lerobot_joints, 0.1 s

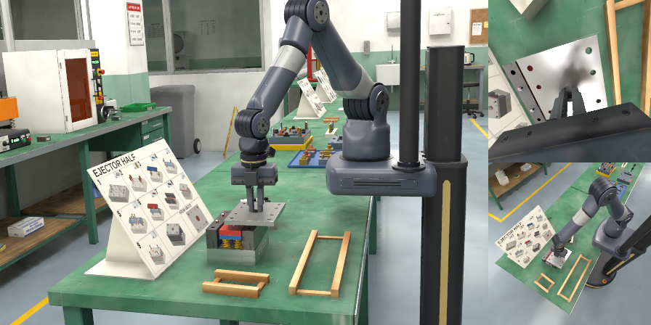R joints -57 50 85 -1 44 147, 322 396 117, 0 -1 -100, -100 -1 0, 11. Torso joints 592. Base. Camera 5 1712 531, 25 -95 -21, -97 -24 -5
{"j1.pos": -56.7, "j2.pos": 50.3, "j3.pos": 85.4, "j4.pos": -0.7, "j5.pos": 44.4, "j6.pos": 146.7, "grip.pos": 10, "t1.pos": 592.1, "forward.pos": 0.0, "left.pos": 0.0, "turn_left.pos": 0.0}

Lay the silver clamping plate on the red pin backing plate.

{"j1.pos": -53.5, "j2.pos": 52.0, "j3.pos": 80.9, "j4.pos": -0.7, "j5.pos": 47.3, "j6.pos": 143.5, "grip.pos": 20, "t1.pos": 592.7, "forward.pos": 0.0, "left.pos": -0.1, "turn_left.pos": 0.0}
